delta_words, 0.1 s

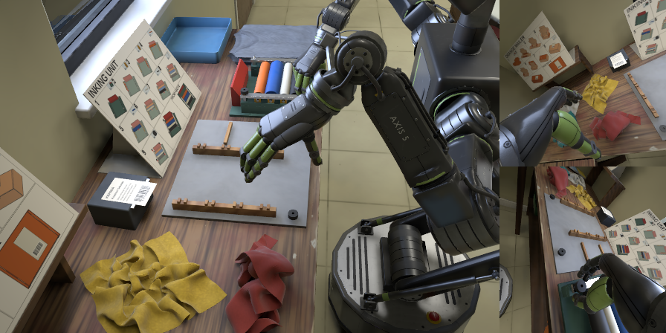R 147 737 1129, -1 100 1, -76 0 -65, 32, tips 15 24 124, 24 70 126, 7 70 126, -10 40 65, -22 39 59. L 32 500 553, -1 100 0, 99 1 10, 96, tips 15 12 123, 21 -106 124, 4 -106 125, -13 -107 122, -28 -104 102. Base. Camera 829, -3 67 74, 100 5 0

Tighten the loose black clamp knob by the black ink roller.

R left 1 away 1 ccw 19t500500500i500500500m500500500r500500501l501500501 L right 0 B500500500
